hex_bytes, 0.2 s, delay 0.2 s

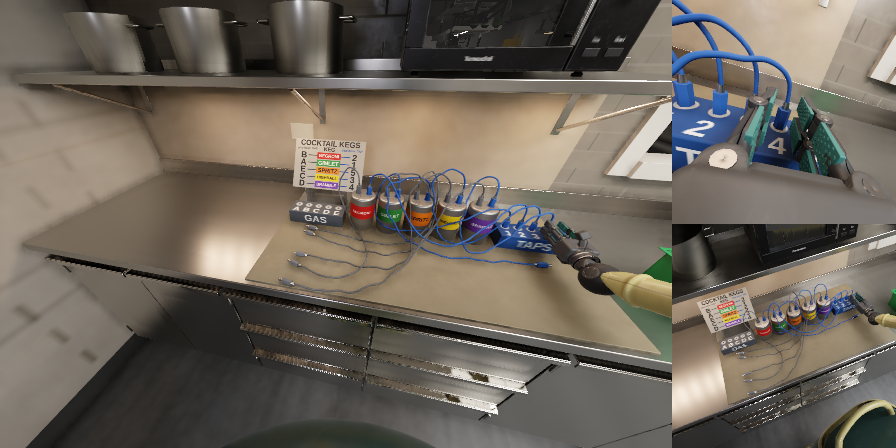R 777 496 633, 20 0 98, 98 1 -20, 29. Base. Camera 603, 0 60 80, 100 0 0

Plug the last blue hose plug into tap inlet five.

8457C46A4919749771BCE802800804
